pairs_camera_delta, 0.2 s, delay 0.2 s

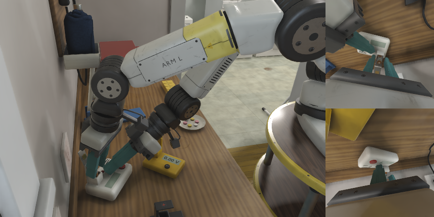R -141 159 726, -74 67 2, 41 47 -78, 0. L -167 146 681, -27 78 56, -32 48 -82, 32. Camera 1410, 2 -86 -51

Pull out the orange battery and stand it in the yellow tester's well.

R: position x=+4 y=+17 z=+13 rotation rx=+1.4 ry=+1.4 rz=-2.0 | L: position x=+0 y=+7 z=+3 rotation rx=+0.0 ry=+0.0 rz=+0.0
